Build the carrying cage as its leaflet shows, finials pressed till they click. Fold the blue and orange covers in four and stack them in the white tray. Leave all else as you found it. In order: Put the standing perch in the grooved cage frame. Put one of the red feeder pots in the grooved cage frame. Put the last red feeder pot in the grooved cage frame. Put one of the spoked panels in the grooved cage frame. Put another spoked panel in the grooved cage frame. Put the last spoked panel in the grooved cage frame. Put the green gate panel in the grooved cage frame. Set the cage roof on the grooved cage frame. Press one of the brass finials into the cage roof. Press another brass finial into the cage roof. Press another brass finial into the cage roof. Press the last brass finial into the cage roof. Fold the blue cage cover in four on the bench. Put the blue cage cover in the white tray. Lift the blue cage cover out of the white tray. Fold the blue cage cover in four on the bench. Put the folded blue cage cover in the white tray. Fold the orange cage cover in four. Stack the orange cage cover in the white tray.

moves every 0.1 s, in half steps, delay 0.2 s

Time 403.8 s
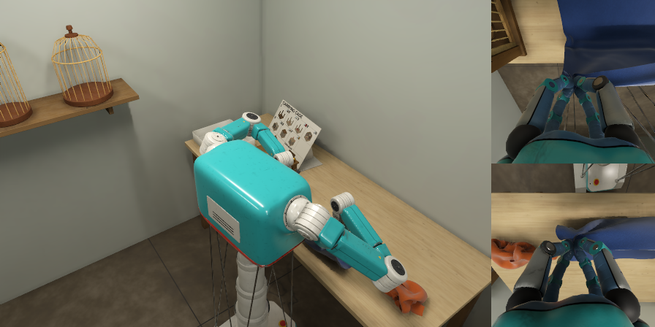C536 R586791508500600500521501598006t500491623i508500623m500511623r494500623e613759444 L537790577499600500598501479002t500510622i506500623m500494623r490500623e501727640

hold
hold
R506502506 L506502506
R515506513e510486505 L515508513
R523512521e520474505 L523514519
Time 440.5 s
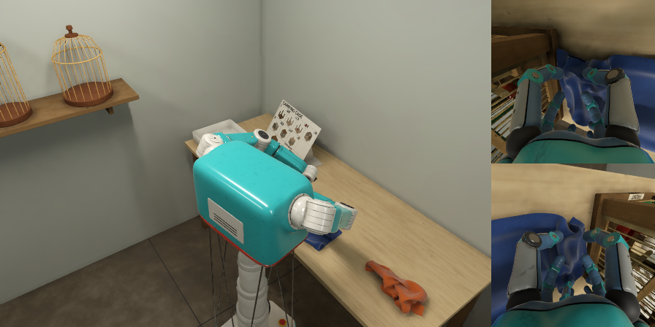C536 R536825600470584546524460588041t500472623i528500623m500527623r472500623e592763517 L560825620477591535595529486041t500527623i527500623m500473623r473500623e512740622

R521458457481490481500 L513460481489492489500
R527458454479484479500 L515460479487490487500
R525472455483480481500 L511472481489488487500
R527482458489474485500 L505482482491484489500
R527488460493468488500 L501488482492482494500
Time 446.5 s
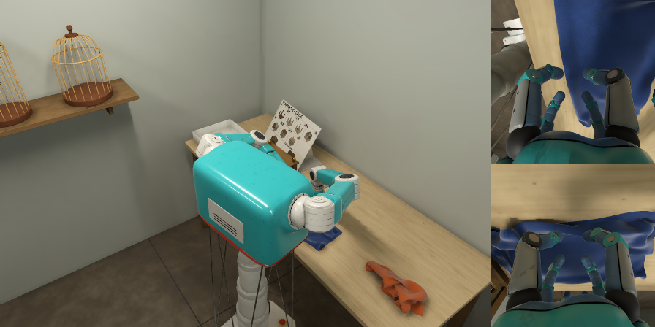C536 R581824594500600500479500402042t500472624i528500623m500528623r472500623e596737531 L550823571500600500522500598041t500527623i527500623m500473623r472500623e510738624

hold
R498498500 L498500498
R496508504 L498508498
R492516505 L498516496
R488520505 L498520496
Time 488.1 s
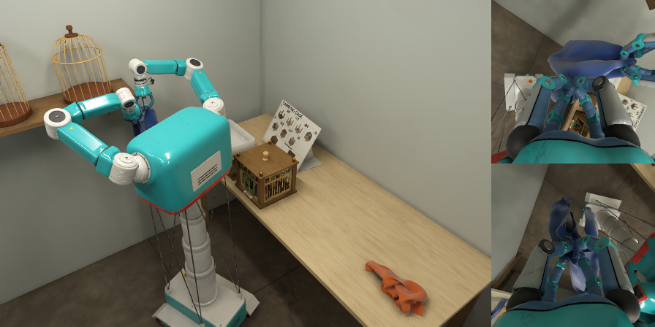C536 R370720674500600500536500407002t500492621i513500621m500508622r489500619e430685710 L365720644490582557467443576000t500510623i507500619m500496622r490500622e318676562

hold
hold
hold
hold
hold
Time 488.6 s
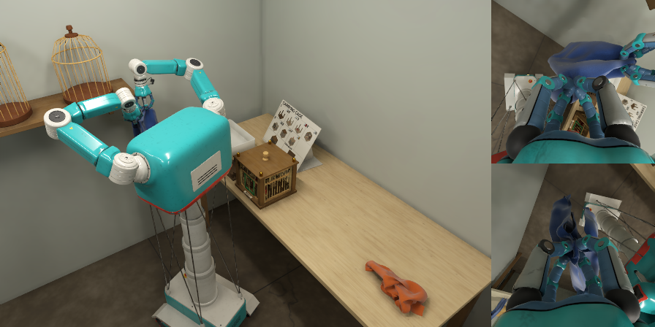C536 R370720674500600500536500407002t500492621i513500621m500508622r489500619e430685710 L365720644490582557467443576000t500510623i507500619m500496622r490500622e318676562

hold
hold
hold
hold
hold
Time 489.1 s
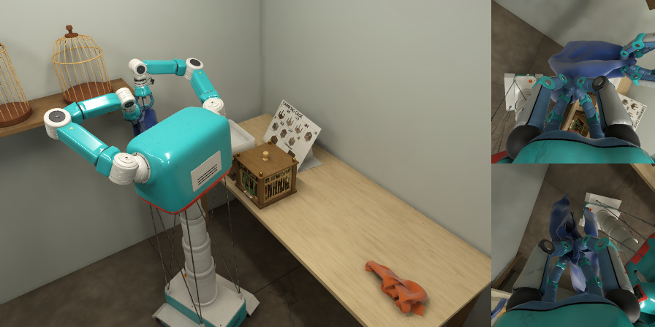C536 R370720674500600500536500407002t500492621i513500621m500508622r489500619e430685710 L365720644490582557467443576000t500510623i507500619m500496622r490500622e318676562

hold
hold
hold
hold
R502498500
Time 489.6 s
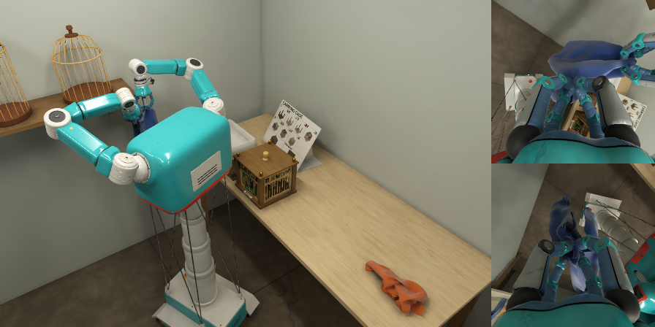C536 R370720674500600500536500407002t500492621i513500621m500508622r489500619e430685710 L365720644490582557467443576000t500510623i507500619m500496622r490500622e318676562

B500500498
B500500490
B500500478
R506496498 L504496500 B500499466
B500498456
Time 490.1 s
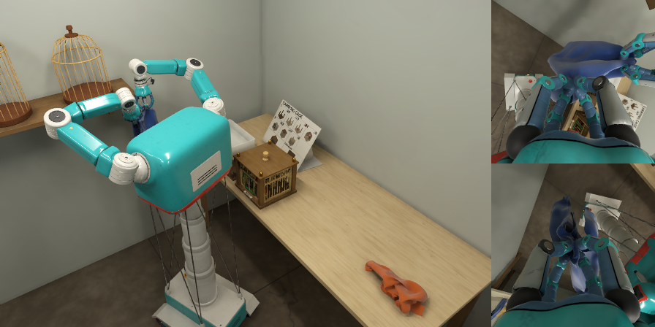C536 R371721675500600500535500406002t500492621i513500621m500508622r489500619e433685710 L365720645491582557468443576000t500510623i507500619m500496622r490500622e317676565

B500497449
L500498500 B501495441
R500498502 B501494433
B501492428
B500489425
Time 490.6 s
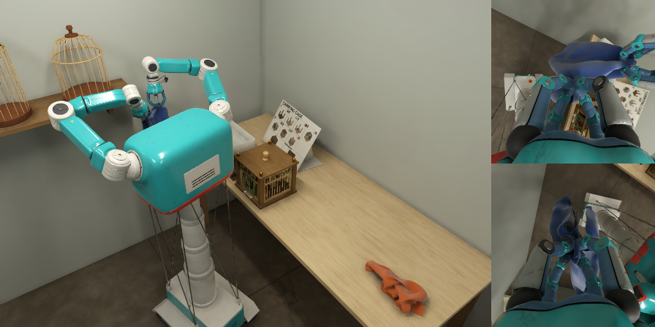C536 R389720682500600500517500401002t500492621i513500621m500508622r489500619e458685705 L377720654501582558483443581000t500510623i507500619m500496622r490500621e315676586

L502498498 B500487425
R500498500 B500484424
R502498500 L502498500 B500481424
B500478429
B500476432
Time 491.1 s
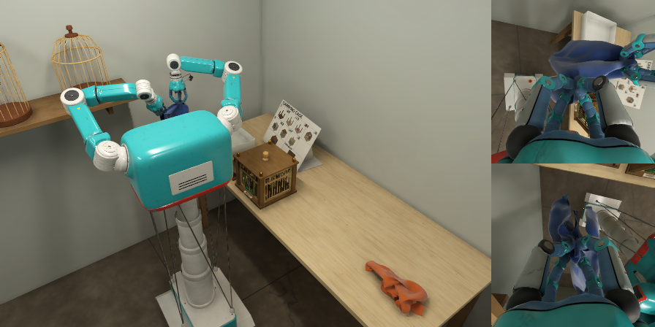C536 R417720688500600500488500401002t500492621i513500621m500508622r489500619e490685690 L398720664518582555507443582000t500510623i507500619m500496622r490500621e319676618

B500473434
B500471438
B501469442
B503467445
B505465457
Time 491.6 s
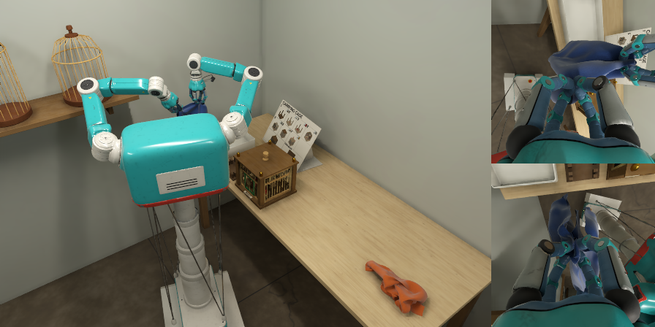C536 R440720687500600500466500406002t500492621i513500621m500508622r489500619e511685672 L416720668530582549525443579000t500510623i507500619m500496622r490500621e328676640

B506464479
R496498502 B505462496
L494496498
hold
hold
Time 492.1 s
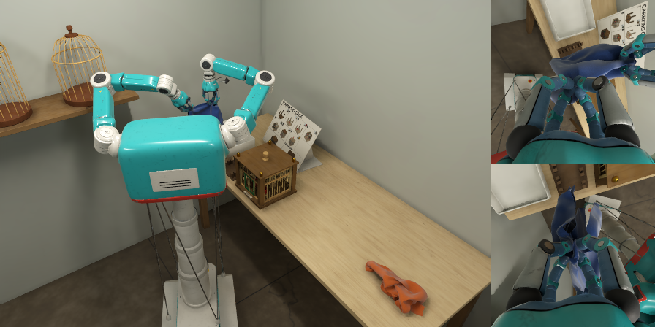C536 R452721685500600499454499411002t500492621i513500621m500508622r489500619e519685664 L426720670536582545535444575000t500510623i507500619m500496622r490500621e333676650

hold
L498498500
R498498500
hold
hold
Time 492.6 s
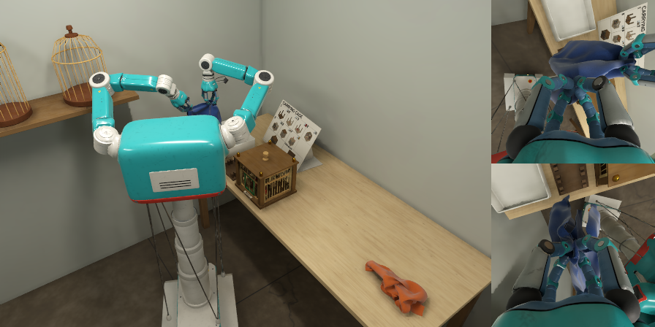C536 R452720685500600500454500411002t500492621i513500621m500508622r489500619e519685664 L425720669536582545535443575000t500510623i507500619m500496622r490500621e333676650

hold
hold
R500498498 L500498498 B500500500
R500502498e498514504 L500502498e500512504
R502512494e497534508 L503512492e502532506
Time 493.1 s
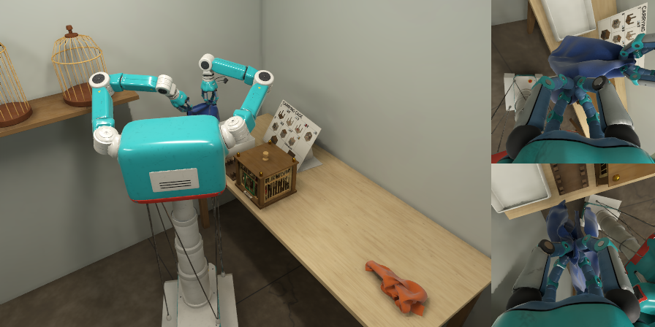C536 R452721685500600499455500411002t500492621i513500621m500508622r489500619e519685664 L425720669536582545535444575000t500510623i507500619m500496622r490500621e333676649

R498526496e493552510 L498526498e499548508
R496540504e493562512 L496540502e499558508
R498546502e495566510 L498546500e501562510
R502544496e497562508 L502544494e503558508
R504538494e500554504 L504540494e504552506
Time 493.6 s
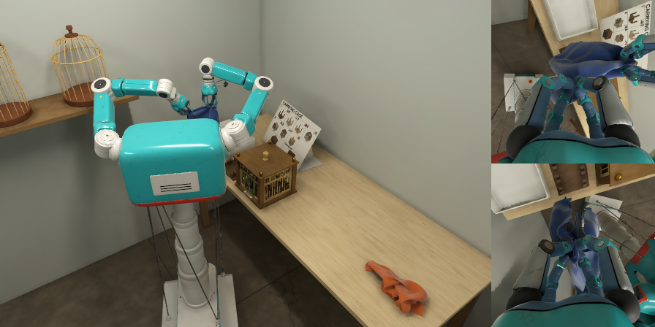C536 R451729685500600499455499411002t500492621i513500621m500508622r489500619e517698666 L425729669536582545535444575000t500510623i507500619m500496622r490500621e333689651

R502538496e498552504 L502538498e502550504
R500542500e498556504 L498542500e502554504
R500544500e496556506 L498542500e500556504
R500544498e498556506 L500542498e502556506
R500536496e498548504 L500536496e502548504
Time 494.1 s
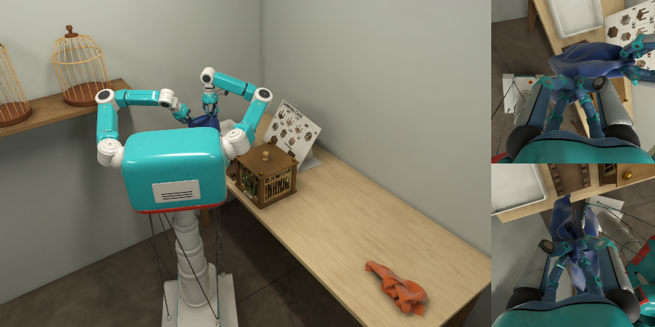C536 R452740685500600499455499411002t500492621i513500621m500508622r489500619e517713668 L425739669536582545535444575000t500510623i507500619m500496622r490500621e334703653

R500536496e498550504 L500538496e502548504
R500538498e496552506 L500538498e502550504
R500540498e496554506 L500540498e502552506
R500536498e498548504 L500536498e502548504
R500538498e498550506 L500540498e502550506
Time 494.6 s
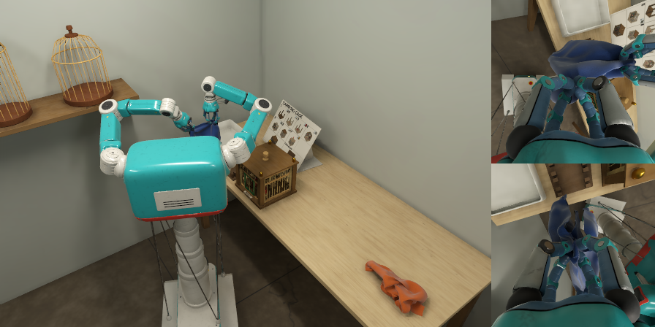C536 R451751685500600500455500411002t500492621i513500621m500508622r489500619e516727669 L425751669536582545535443575000t500510623i507500619m500496622r490500621e334717654

R502534498e498546506 L500536498e502546506
R500530498e498540504 L500528498e502540504
R500526498e496538504 L500524498e504542504
R500516498e496530504 L500518498e504536504
R500504498 L500506498e504520502
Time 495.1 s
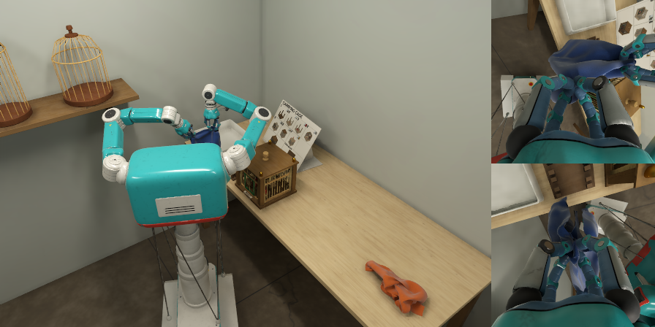C536 R452761685500600500455500411002t500492621i513500621m500508622r489500619e515739670 L425761669536582545535443575000t500510623i507500619m500496622r490500621e335729656

Le502504500
hold
hold
hold
hold
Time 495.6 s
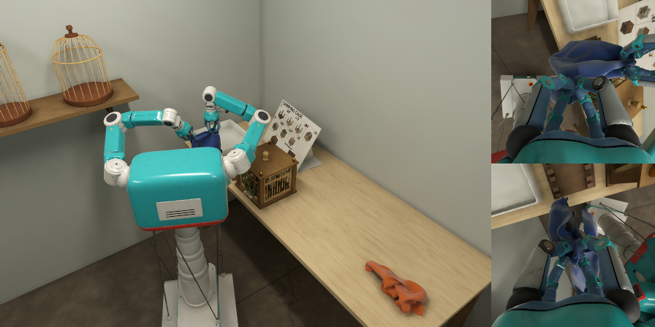C536 R452763685500600500454500411002t500492621i513500621m500508622r489500619e515740671 L425762669536582545535443575000t500510623i507500619m500496622r490500621e335731656

hold
hold
hold
hold
hold
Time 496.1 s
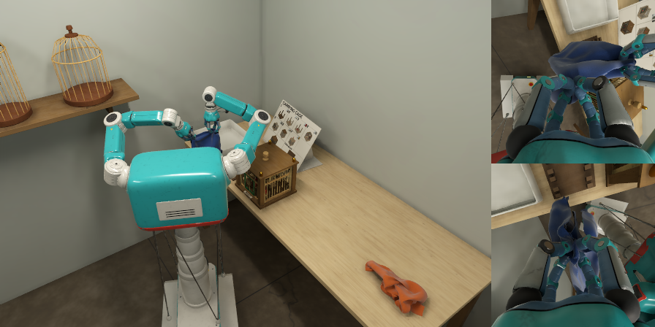C536 R452763685500600500454500411002t500492621i513500621m500508622r489500619e515741671 L425762669536582545535443575000t500510623i507500619m500496622r490500621e335731656

hold
hold
hold
R516500503500500494500e508488495 L514500503496502496500
R529502510499498488500e519480489 L526502508493502490500
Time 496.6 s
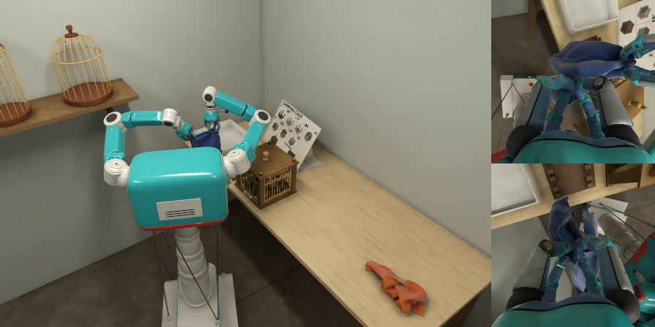C536 R452763685500600500454500411002t500492621i513500621m500508622r489500619e515741671 L425762669536582545535443575000t500510623i507500619m500496622r490500621e335731656

R537502514499498486500e515474489 L533502510491502487500
R535502512499498486500e515476489 L531502510491502487500
R535502512499498486500e517476487 L532502508491502487500
R535502512499498486500e513478489 L532502508491504487500
R537502512499498486500e515478487 L531502510491504487500
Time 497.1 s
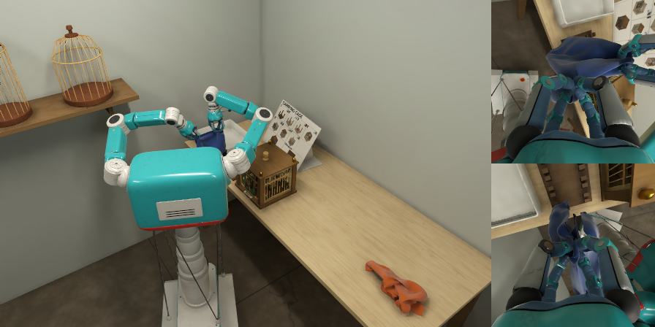C536 R459764688511599499456504410002t500492621i513500621m500508622r489500619e519734668 L433763672544581539531446578000t500510623i507500619m500496622r490500621e338736658

R533502512501500486500e511480489 L529500510493502488500
R522500507501500490500e504488494 L518500503495502492500
R510498503
hold
hold
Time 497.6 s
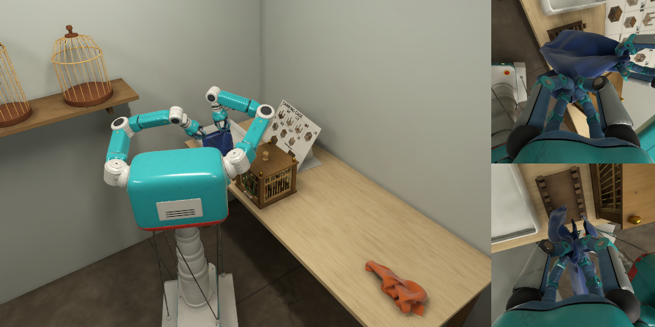C536 R467765691521598498458507409002t500492621i513500621m500508622r489500619e521730666 L440764674552579532528449581000t500510623i507500619m500496622r490500621e341740659

hold
Le506528504
Le518562507
Le528578506
L498498498e534578502
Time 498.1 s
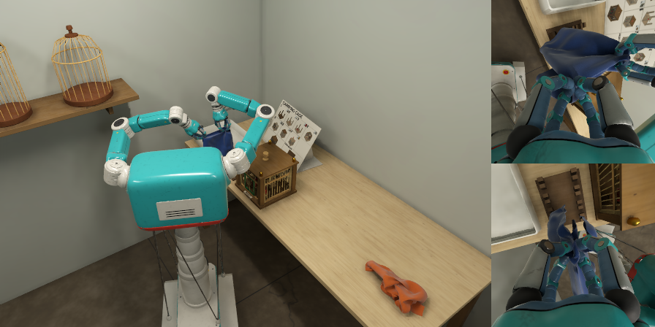C536 R467765691521598498458507409002t500492621i513500621m500508622r489500619e521730666 L440764674553579532528449581000t500510623i507500619m500496623r490500621e343746660

Le536574498
L496498498e536566494
Le522540495
hold
hold
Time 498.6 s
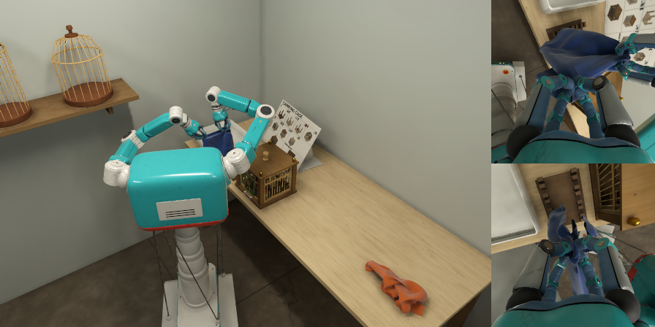C536 R467765691521598498458507409002t500492621i513500621m500508622r489500619e521730666 L440764674553579532528449581000t500510623i507500619m500496623r490500621e351763659

hold
hold
hold
hold
hold
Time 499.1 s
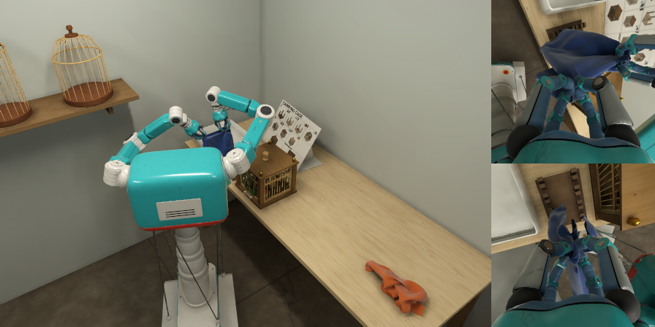C536 R467765691521598498458507409002t500492621i513500621m500508622r489500619e521730666 L440764674553579532528449581000t500510623i507500619m500496623r490500621e352763659

hold
hold
hold
hold
B501500500
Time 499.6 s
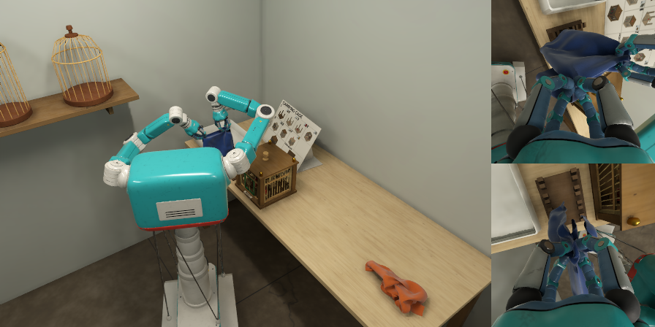C536 R467765691521598498458507409002t500492621i513500621m500508622r489500619e521730666 L440764674553579532528449581000t500510623i507500619m500496623r490500621e352763659

B507500499
B516500498
B527500497
B538500497
B547500496
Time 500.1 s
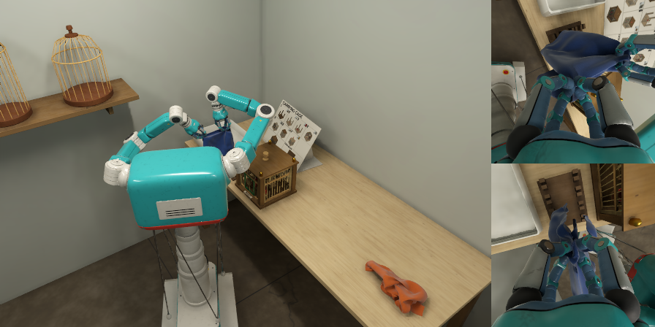C536 R467765696521598498458508410002t500492621i513500621m500508622r489500619e521730672 L440764679553579532528448581000t500510623i507500619m500496623r490500621e351763667

B554499495
B560499495
B565499497
B568499496
B568499495
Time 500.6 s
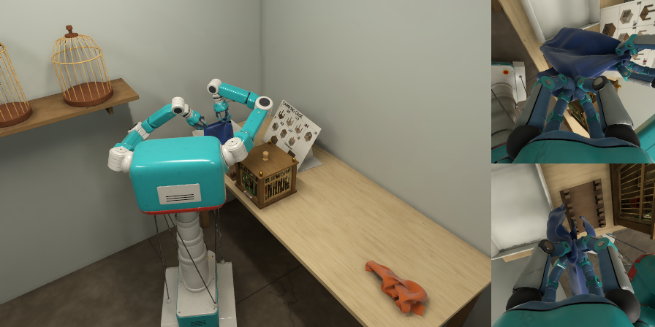C536 R467765722521598498456508411002t500492621i513500621m500508622r489500619e520730699 L439764706554579531530448580000t500510623i507500619m500496623r490500621e350763698

B565498496
B561498497
B555498500
B547498502
B538498504
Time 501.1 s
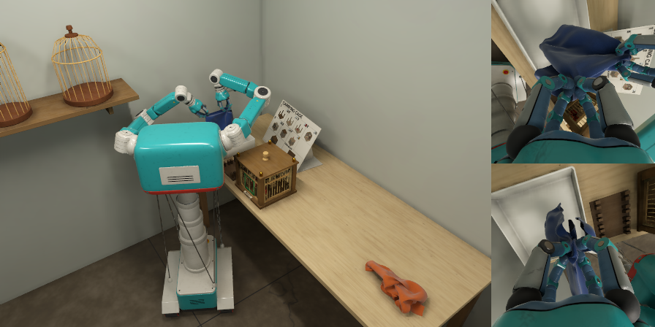C536 R467765755521598497453507412002t500492621i513500621m500508622r489500619e520730728 L439764740555579528533449579000t500510623i507500619m500496623r490500621e350763733

B527498508
B516498511
hold
hold
hold
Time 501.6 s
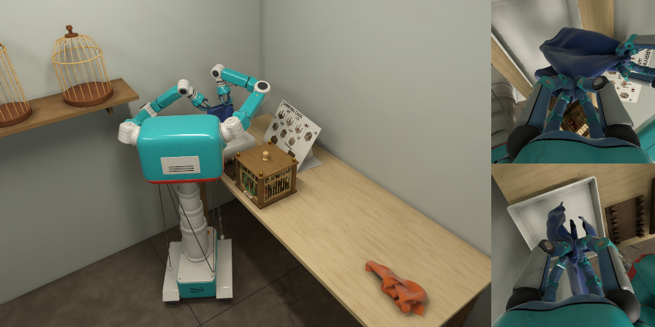C536 R467765770521598497452507413002t500492621i513500621m500508622r489500619e519730741 L439764755555579528533449579000t500510623i507500619m500496623r490500621e350763746

hold
hold
hold
hold
R500496498 L500496498
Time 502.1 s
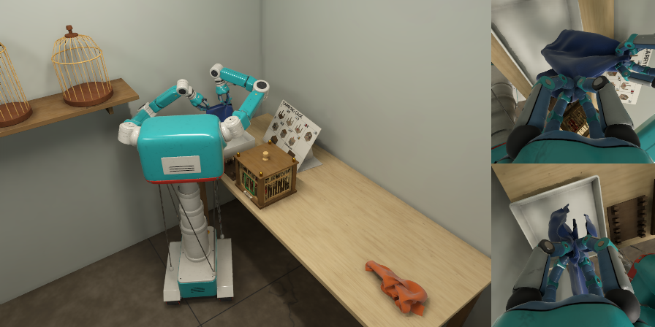C536 R467765770521598497453507412002t500492621i513500621m500508622r489500619e519730741 L438764755555579529533449579000t500510623i507500619m500496623r490500621e349763745

L500498498
R500498498
hold
hold
hold
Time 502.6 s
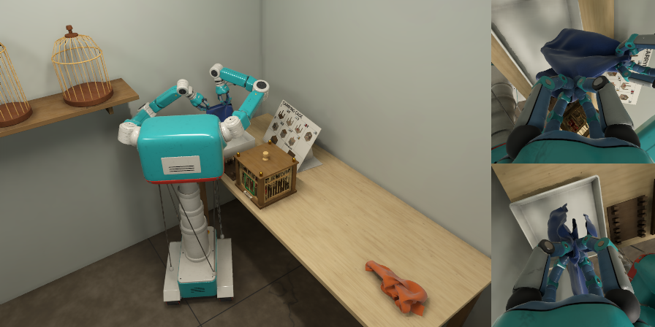C536 R466765770521598497453508412002t500492621i513500621m500508622r489500619e519730741 L439764755555579529533449579000t500510623i507500619m500496622r490500621e350763745

hold
hold
hold
hold
hold
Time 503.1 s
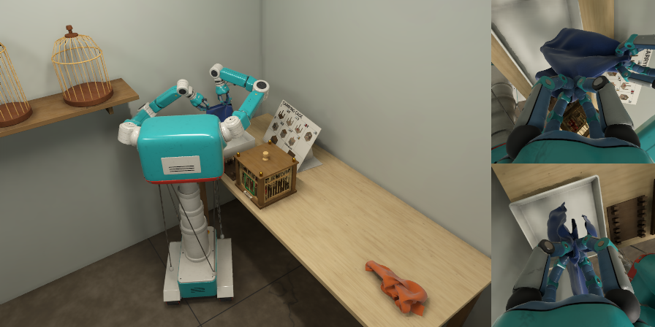C536 R467765770521598497453508412002t500492621i513500621m500508622r489500619e519730741 L439764755555579529533449579000t500510623i507500619m500496622r490500621e350763745

hold
hold
hold
hold
hold
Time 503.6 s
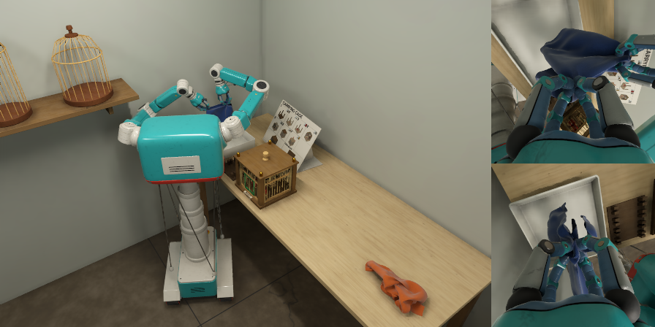C536 R467765770521598497453508412002t500492621i513500621m500508622r489500619e519730741 L439764755555579529533449579000t500510623i507500619m500496622r490500621e350763745

hold
hold
hold
R513498487496498500500e513490489 L513496483492498497500
R526498474492498499500e525480478 L528496470482498497500
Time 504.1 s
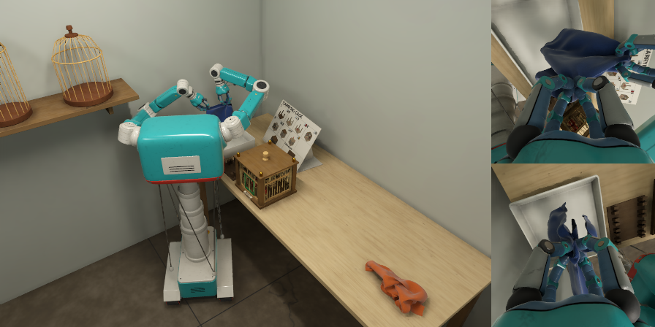C536 R467765770521598497453508412002t500492621i513500621m500508622r489500619e519730741 L439764755555579529533449579000t500510623i507500619m500496622r490500621e350763745

R532498468490498497500e528476474 L536496462478498497500
R532498468490498497500e526478474 L534496462478498497500
R528498468490496499500e526478472 L532498464478498497500
R528498468490496499500e524478471 L532498464476498496500
R528500466490498497500e522478471 L530500464478496497500
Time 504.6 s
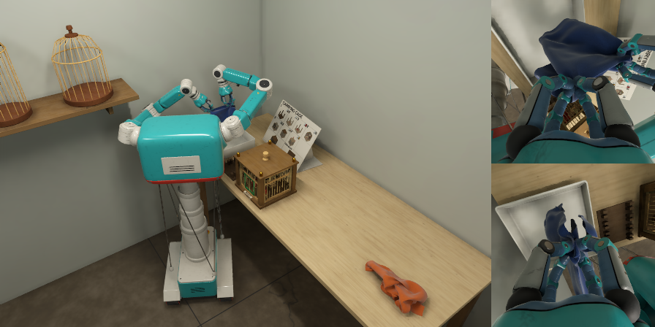C536 R473765763522597490455501411002t500492621i513500621m500508622r489500619e526725734 L446764747556581517530461587000t500510623i507500619m500496622r490500621e358764744

R526500466490498497500e520480471 L528500464478496497500
R524500465490498497500e520480471 L528500464478498497500
R524502465490498499500e520482471 L528502464480500495500
R524506463492500499500e520484471 L526506464482502493500
R524510463492500497500e520488471 L524512463484504493500
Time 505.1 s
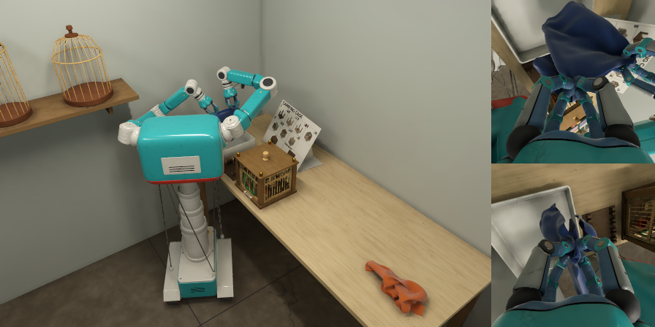C536 R481766755524595482457494410002t500492621i513500621m500508622r489500619e531719727 L455765737558581501527479594000t500510623i507500619m500496622r490500621e366766741

R524516463492500497500e520496475 L522516463484504493500
R522520463492500497500 L522522463484504493500
R522524463492502497500 L522524465484506493500
R520524465494502500500 L520524467486506493500e503528490
R513514477496500500500 L511514479492502496500e494514498
